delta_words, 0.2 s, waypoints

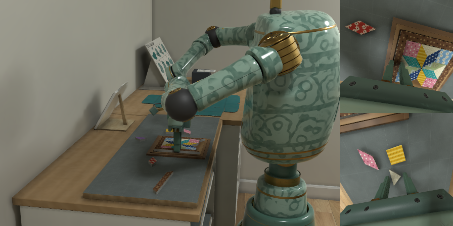R 26 550 1824, -1 100 -1, -99 0 12, 35. L 30 546 1520, 0 100 0, 18 0 98, 16. Base. Camera 594, 0 27 96, 100 -1 0

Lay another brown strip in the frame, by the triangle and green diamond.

R right 1 down 2 L down 1 tipaway 0 close 5 B500500500
